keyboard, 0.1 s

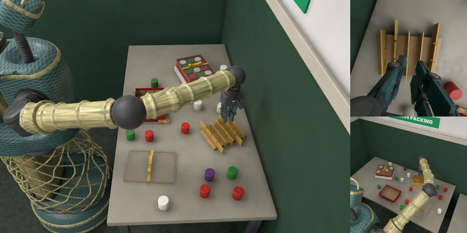R 253 956 960, 0 100 0, -97 0 -23, 20. Base. Camera 1098, 1 71 71, 100 -1 0

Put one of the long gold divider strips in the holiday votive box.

> d9 f10 w7 q4
